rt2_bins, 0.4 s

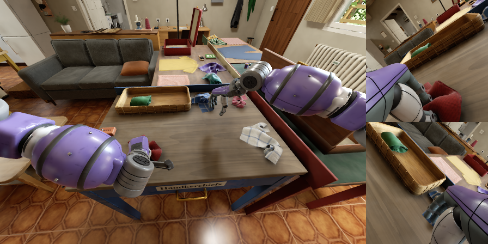R 611 -200 908, 0 0 -100, 91 42 0, 52, tips 15 13 124, 21 80 125, 4 81 125, -13 81 121. L 454 117 830, 27 7 -96, -93 -25 -28, 5, tips 15 -33 125, 21 -52 126, 4 -53 125, -13 -48 122. Base. Head -5 45. Camera 182 -7 1267, 70 -6 -71, -9 -100 0

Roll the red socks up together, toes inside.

0 128 128 128 128 128 128 115 128 128 128 128 128 128 128 128 128 128 128 128 127 128 143 116 179 137 255 128 128 128 128 128 128 128 128 128 128 128 128 128 128 128 128 128
